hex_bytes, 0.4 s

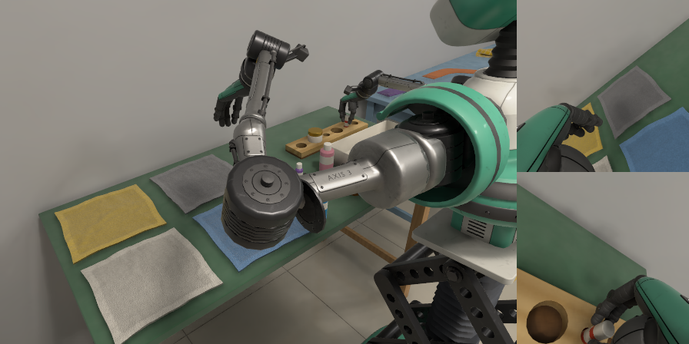R 338 636 1410, 0 100 1, -47 -1 88, 14, tips 15 31 125, 23 60 126, 7 60 125, -11 43 56, -22 42 51. L -42 363 781, 0 100 0, 62 0 -79, 96, tips 15 12 123, 21 -106 124, 4 -106 125, -13 -107 122, -28 -104 102. Base. Camera 694, -2 53 85, 100 4 0

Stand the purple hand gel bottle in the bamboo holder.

8008008008008008009657FE7668018098B48018008BA8008037DF8527F97F2835800800800800800800000800800800800800800800800800800800800800800800800800800
